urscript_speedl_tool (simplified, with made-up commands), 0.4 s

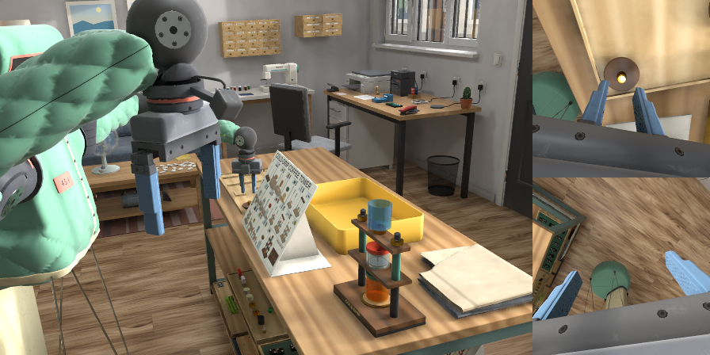R -110 222 566, 0 100 0, -45 0 -89, 110. L -100 660 1818, 0 100 0, 99 0 -15, 33. Base. Camera 742, -1 32 95, 100 5 0

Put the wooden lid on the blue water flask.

right: speedl(in_tool([0.000, 0.001, 0.000, 0.00, 0.00, 0.00]), a=5)
right: rq_move(0)
left: speedl(in_tool([-0.002, 0.001, 0.004, 0.00, 0.00, 0.00]), a=5)
left: rq_move(179)
set_base([0.000, 0.000, 0.000])
